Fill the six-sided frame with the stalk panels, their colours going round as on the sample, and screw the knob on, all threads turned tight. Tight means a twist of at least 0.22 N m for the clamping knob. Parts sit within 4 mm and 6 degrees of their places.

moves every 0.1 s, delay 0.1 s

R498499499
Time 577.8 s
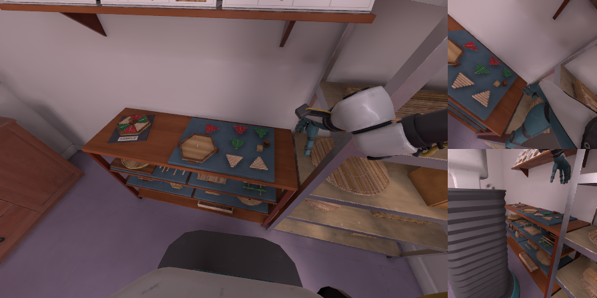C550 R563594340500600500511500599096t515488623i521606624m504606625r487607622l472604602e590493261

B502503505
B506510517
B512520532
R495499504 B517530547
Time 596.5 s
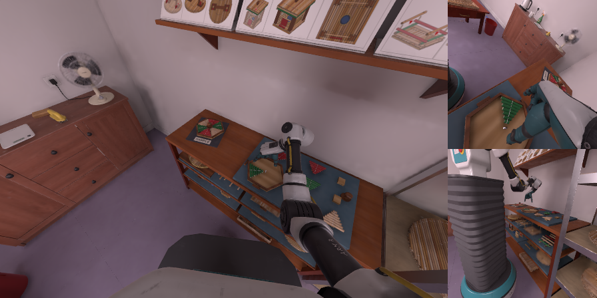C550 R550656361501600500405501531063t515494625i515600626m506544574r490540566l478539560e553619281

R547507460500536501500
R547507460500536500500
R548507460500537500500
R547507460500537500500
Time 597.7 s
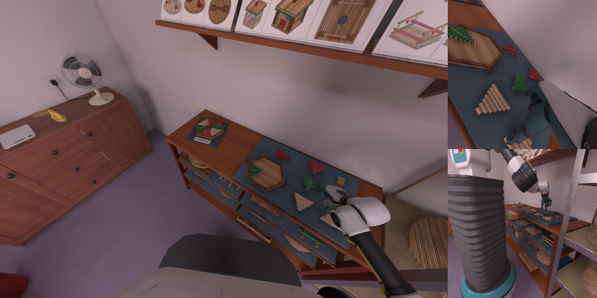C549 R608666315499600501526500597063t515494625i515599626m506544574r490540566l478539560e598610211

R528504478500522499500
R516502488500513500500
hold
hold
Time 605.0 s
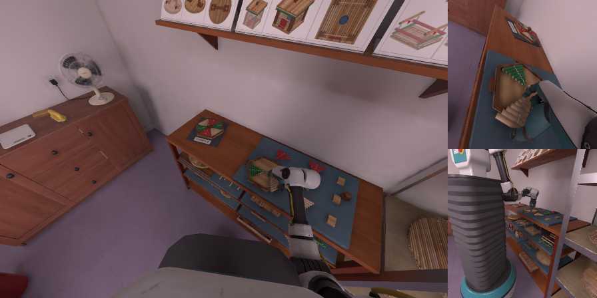C549 R562679347500600500458500591050t515503624i515591625m506545562r490542556l478541551e553634250

hold
Rt500507500i500494500
Rt500499500i500499500
Rt500498500i500502500
Rt500496500i500504500
Rt500496500i500504500
Rm500500501r500500501l500500501
Rm500499505r500500503l500499503
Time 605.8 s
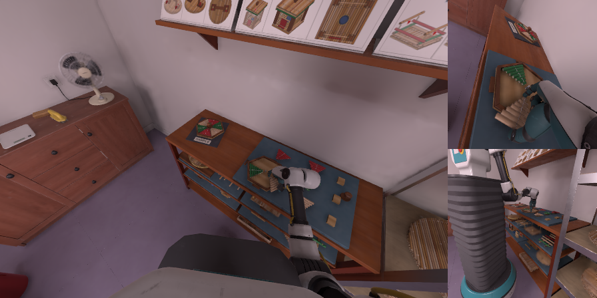C549 R562679347500600500458500591057t515499624i515595625m506545562r490542556l478541551e553634250

Rm500499506r500499504
R498497502502500501500m500500506r500498507l501498506
R497493505507501503500m500500506l500500504
R496491509510501504500m500500506r500499504l500500502
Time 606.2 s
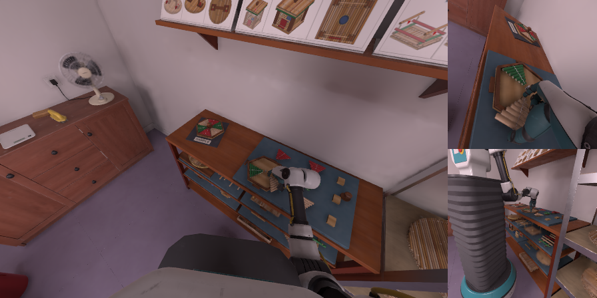C549 R562679348499600501458499591057t515498624i515596625m506544568r490541560l478540554e553634250

R496492511510500504500r500500502l500500502
R495495511507500503500r500500502
R494497509
R494498509l501500501
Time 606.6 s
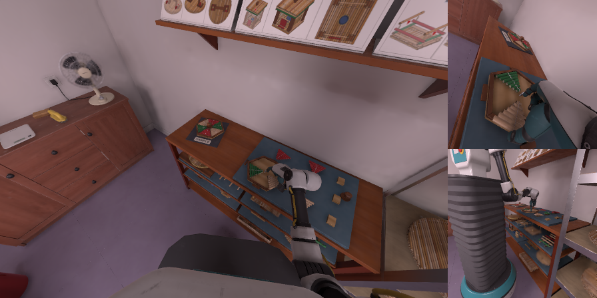C549 R561677352494599513459486590057t515498624i515596625m506544574r490540565l478539558e554634249

R495499508
R497493504496500498500
R499482500488500495500l500500501
R500477498487500494500
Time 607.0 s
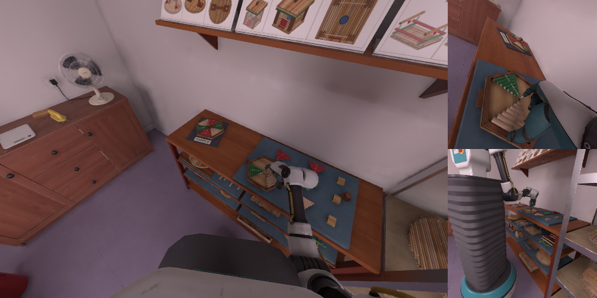C549 R559676355494599512459487590057t515498624i515596625m506544574r490540566l479539559e552634252

R500485499492500496500
hold
hold
hold
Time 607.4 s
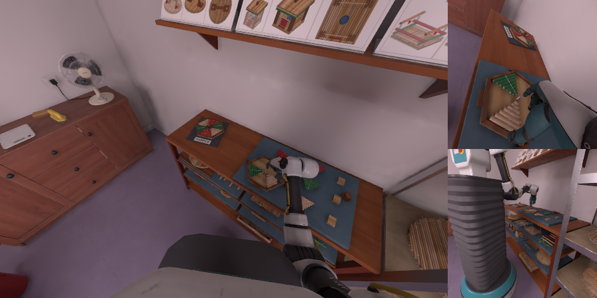C549 R560671354500600500459500591057t515498624i515596625m506544574r490540566l479539560e550632257

hold
hold
R507498490500508500500t500497500i500504500
R516497479500517500500
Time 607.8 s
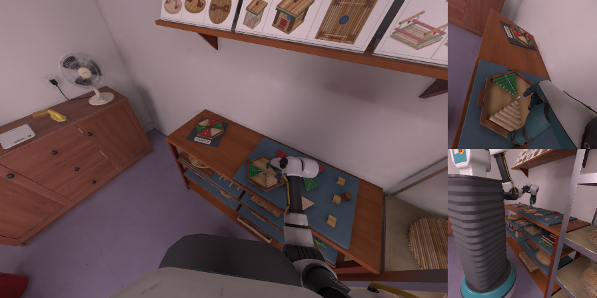C549 R560671354500600500459500591057t515498624i515596625m506544574r490540566l479539560e550632258

R527497467500527500500
R534496461500533499500
R536496458500536499500
R536496458500537499500
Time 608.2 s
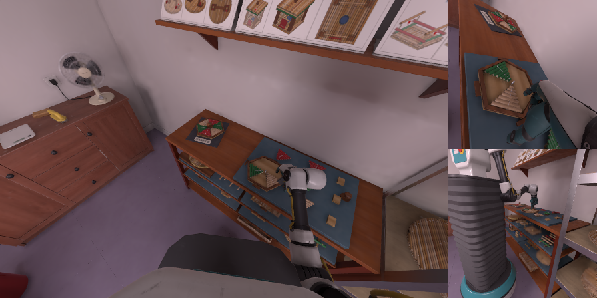C549 R570670343500600500491500600062t515495624i515600625m506544574r490540566l479539560e553635244

R536496459500537500500
R535497461499535500500
R529497468499529499500
R521498477499521499500
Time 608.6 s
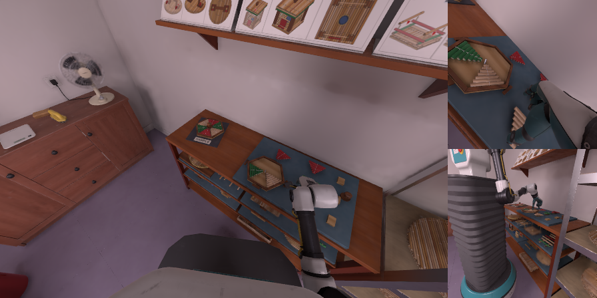C549 R584669327499600500540500592062t515495624i515600625m506544574r490540566l479539560e558635228

R511498488500512499500
hold
R499499500
hold
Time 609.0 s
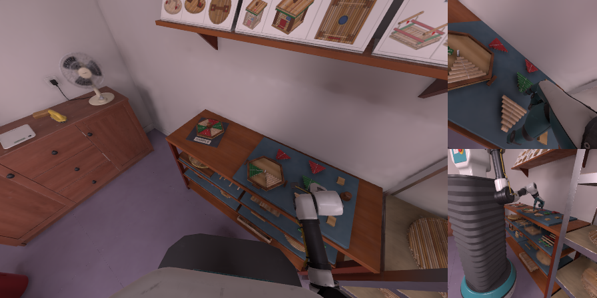C549 R590668321500600500557499582062t515495624i515600625m506544574r490540566l479539560e560634223

hold
hold
hold
R499511500
R499523499
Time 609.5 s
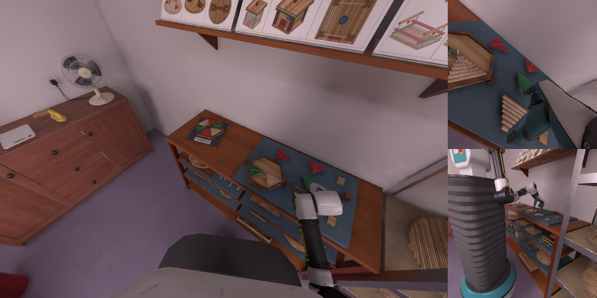C549 R590669321501600500557500582062t515495624i515600625m506544574r490540566l479539560e560634223

R499529498499501501500
R499526499
R498516500
hold
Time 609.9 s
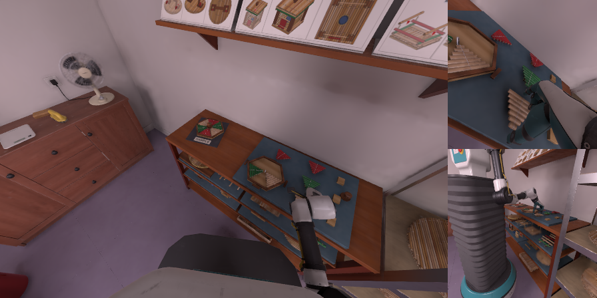C549 R590680320499600499558501581062t515495624i515600625m506544574r490540566l479539560e558635223

hold
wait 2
R500499500
Rt500506500i500494500
hold
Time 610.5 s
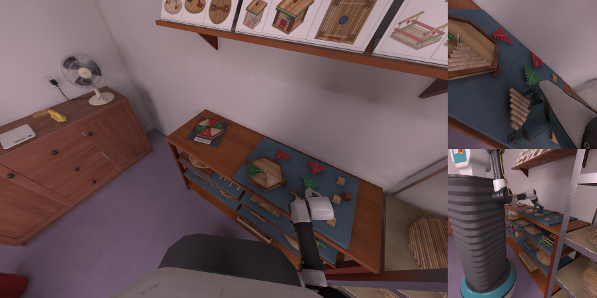C549 R590681320500600499558501581062t515495624i515599625m506544574r490540566l479539560e557635222

Rt500506500i500495500
Rt500505500i500495500
Rt500506500i500495500
Rt500506500i500495500
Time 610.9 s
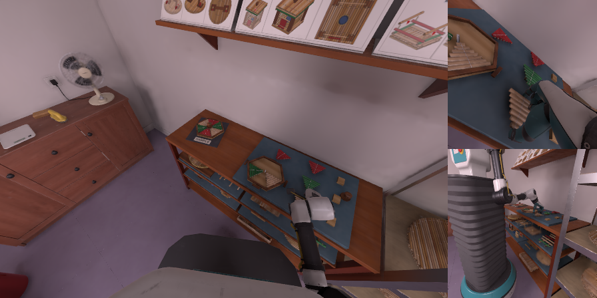C549 R590681320500600499558501581051t515502624i515592625m506544574r490540566l479539560e557635222

Rt500504501
Rt500509501i500491501m500500498r500501498l500500498
Rt501514500i501486501m500500497r500500497
Rm500500497l501500497
R499496501m500500497r500500497
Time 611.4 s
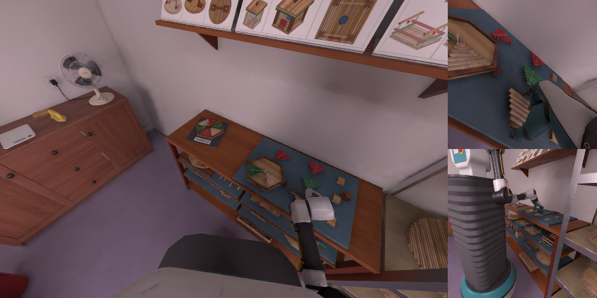C549 R590681320500600499558501581049t515503625i515591625m506544572r490540564l478539558e557635222

R498485502501499499500t500513500m500500497r500500497l501501498
R495474506501497499500m500500497l501500498
R486474520500491500500m500500497r500500497l500500498
R475481536500484500500
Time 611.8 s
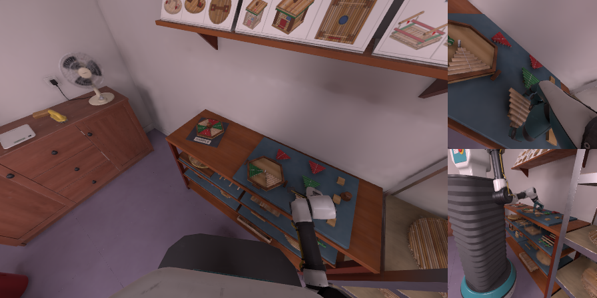C549 R590676321500600500557500582049t515504624i515591625m506544569r490540561l479540556e558635223

R468491547500479500500i500486500m500500497r500501497l500500498
R466497549500478500500
R466499550500477500500m500500497l500501498
R466499550500477500500r499501498l500501498
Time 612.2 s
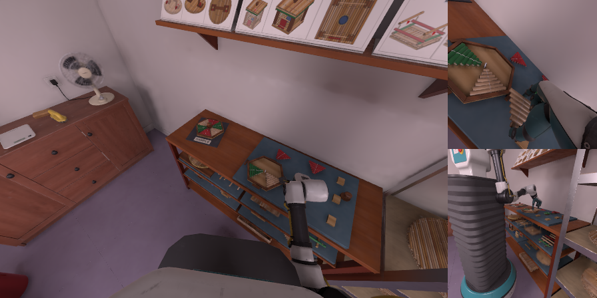C549 R579671337500600500534500594049t515504624i515591625m506544565r490541558l479540553e550636238

R466500550500477500500
R465499550500477500500m500501499r500501499l500501499
R465499549500477500500
R465499549501476500500r500502499
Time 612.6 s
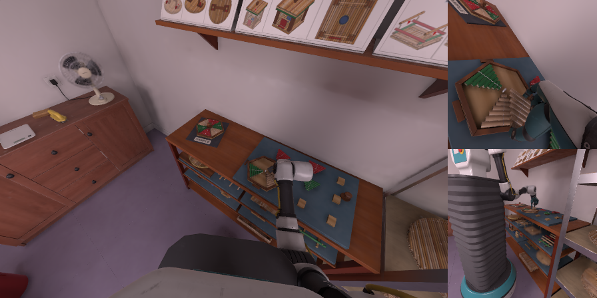C549 R565672357500600499502501600049t515504624i515591625m506544563r490541556l478541551e544633258

R466499549501477500500
R468499546501478501500
R473499539500482501500
R480499528500486500500
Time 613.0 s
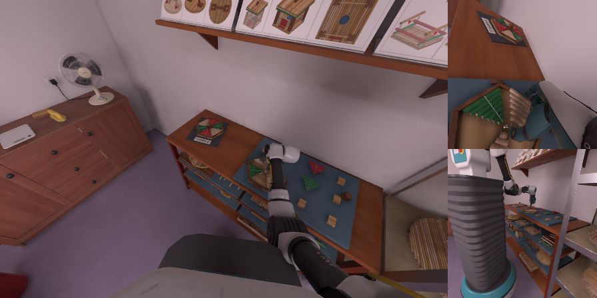C549 R552672377500600500471501596049t515504624i515591625m506545563r490543556l478542551e541623277

R488498514501493500500
R495498504
hold
hold
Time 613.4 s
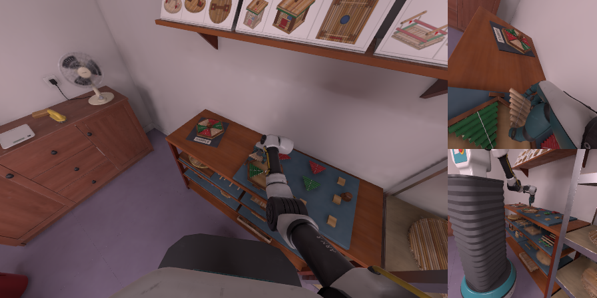C550 R546672384500600500459500591049t515504624i515591625m506545563r490543556l478542551e541616286

hold
hold
R500506500
R500513499500499500500
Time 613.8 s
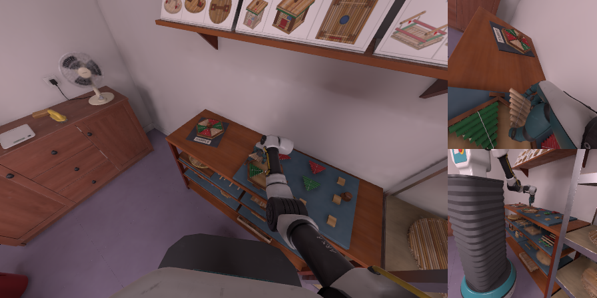C550 R546672384500600500459500591049t515504624i515591625m506545563r490543556l478542551e541616286

R499517499
R499514499
R499508499
hold
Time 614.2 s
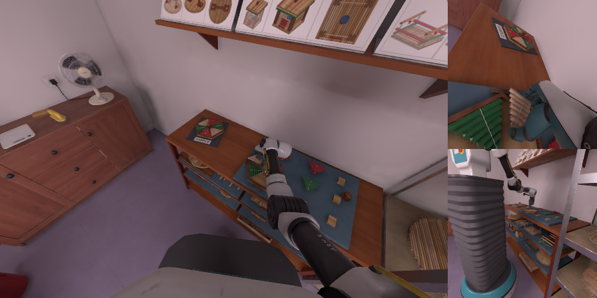C550 R546679384500600500458500591049t515504624i515591625m506545563r490543556l478542551e541615287

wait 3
R499499499500499499500t500507500i501493500
Rt499500500i500500501
Rt500498500i500502500
Rt500496500i500504500
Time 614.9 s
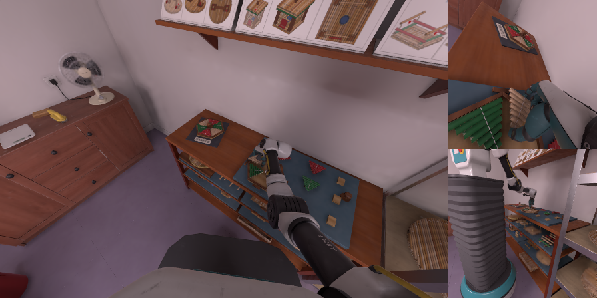C549 R546679384501600500457500590051t515503624i515592626m506545563r490543556l478542551e542615288

Rt500496500i500504500
Ri500503500m500500501
Rt500498500m500499505r500499502l500499504
Rm500498507r500498506l500499503
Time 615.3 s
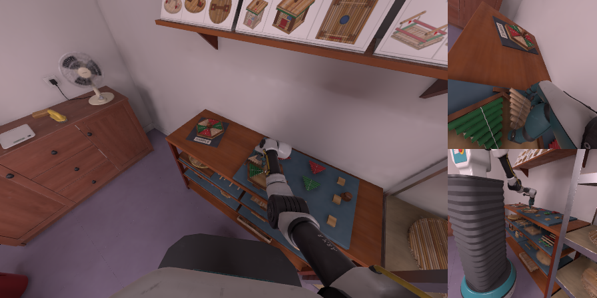C550 R546680384501600500457500590057t515499624i515596625m506545563r490543556l478542551e541615287

R500496497498501499500m500498508r500498504l501498506
R501492494493501497500m500500506r500498507l501499504
R502490491490501495500l500500503
R503492489490501495500m500501502r500500504l500500502
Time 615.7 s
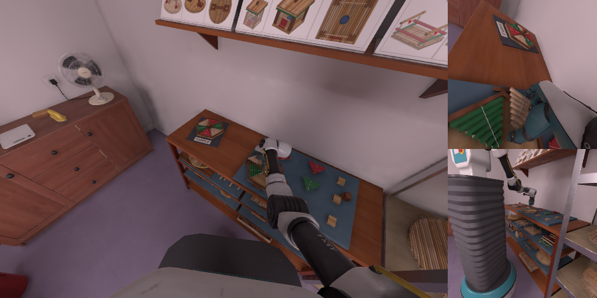C550 R547679383502600496458505591057t515498624i515596625m506543572r490541561l479539557e541615288

R504496487493501497500r500500502
R504496488m500500501
R504498489r500500501l501500501
R502498491
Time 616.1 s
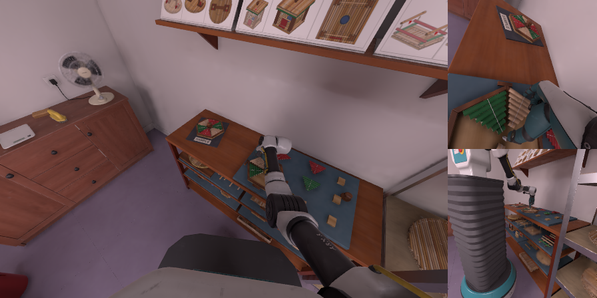C550 R549677378506599486460515590058t515498624i515596625m506544574r490540565l478539559e541615287

R501492495504499501500
R499481500511499505500
R498478502513500506500
R499486500508500504500
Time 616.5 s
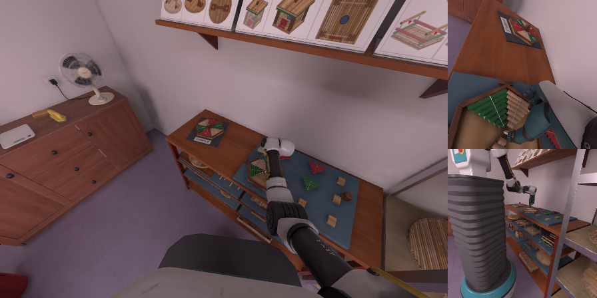C550 R549674377504600493459508591057t515498624i515596625m506544574r490540566l479540559e541619282

hold
hold
hold
hold
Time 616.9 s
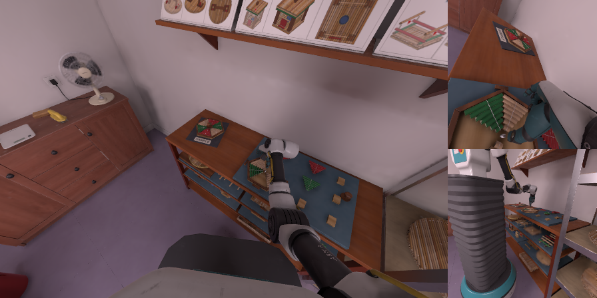C549 R549671378500600500458500591057t515498624i515596625m506544574r490540566l479540559e542621280

hold
hold
R499498499
hold
R498497499
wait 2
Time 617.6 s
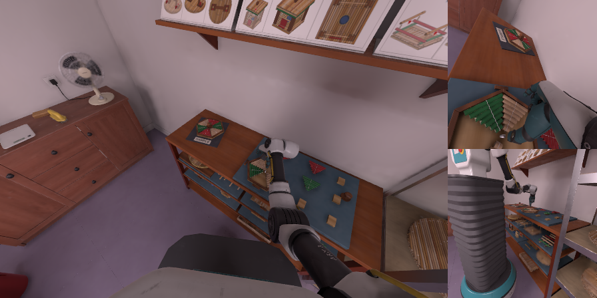C549 R549671378500600500458500591057t515498624i515596625m506544574r490540566l479540559e542621280

hold
B500500501
B500498509
B501495525
B502492542
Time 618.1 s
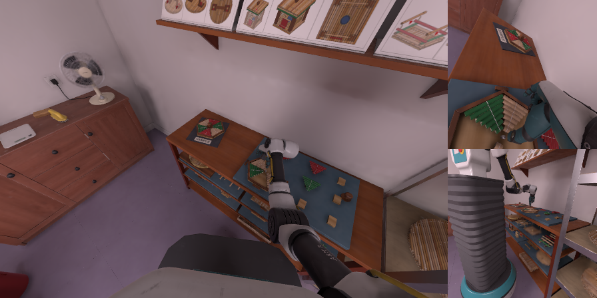C549 R549670377500600500458500591057t515498624i515596625m506544574r490540566l479540559e542621281

B502489555
R500499500 B502487564
B503487569
B503487568
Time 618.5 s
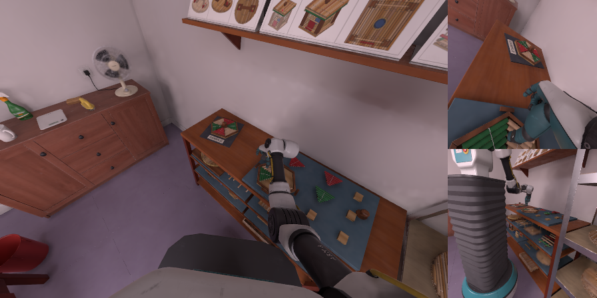C549 R549671377500600500458500591057t515498624i515596625m506544574r490540566l479540559e542621280

B502489559
B502491548
B501494534
B500497516
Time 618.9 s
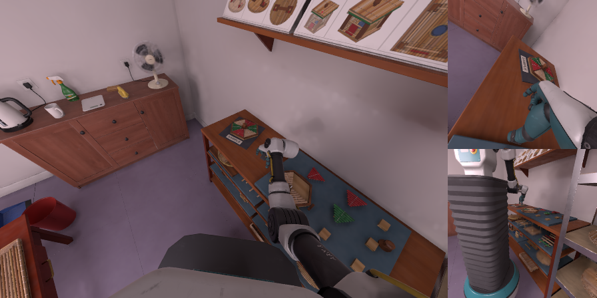C550 R549670377500600500458500591057t515498624i515596625m506544574r490540566l479540559e541621280

hold
hold
hold
hold
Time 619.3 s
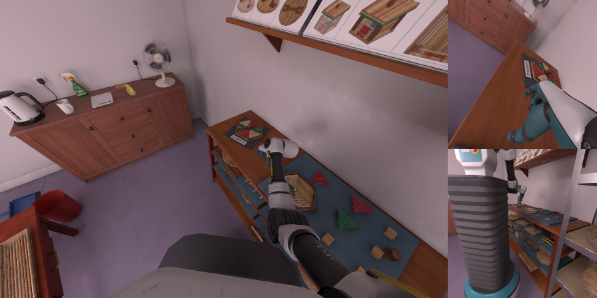C549 R549670377500600500458500591057t515498624i515596625m506544574r490540566l479540559e542621280

hold
Rt500499500i501501500m500500503
Rt500496500i504504500m499503520
Rt500493499i507508499m499520540
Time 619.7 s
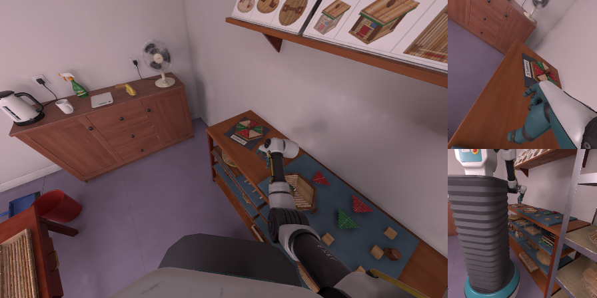C550 R549671377500600500458500591058t515498624i515596625m506544575r490540566l479540559e542621280

Rt500492499i507508499m500553546
Rt500494499i505505499m501554530
Rm501542511
Rm501520500
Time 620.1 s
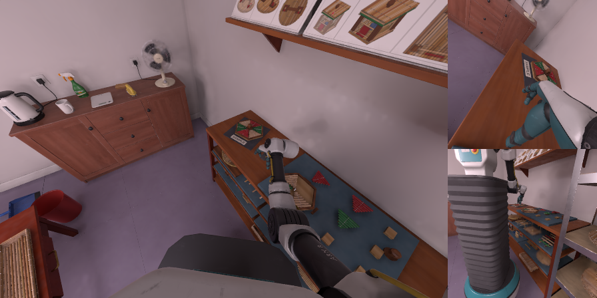C549 R549670377500600500458500591093t515489623i522605624m506587625r490540566l479540559e542621280

hold
R500498498t500504501i500495501m500495500
R513499495500504500500t500511501i500492501m500488500
R530499492500508500500t500508501i500492501
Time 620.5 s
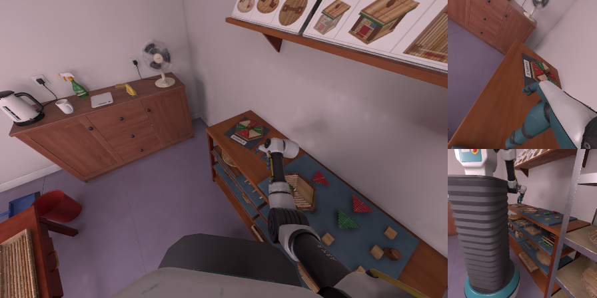C550 R549670377500600500459500591096t515490624i523602625m506602625r490540566l479540559e543622279

R548499488500512500500t500506500i501495500m500495500
R558499485500514500500t500501500i501500500
R563500483500516500500t500506501i500498500m500497500r500500499l500500499
R564499484500517500500t500502500i500497500m500499500r499500500l500499500
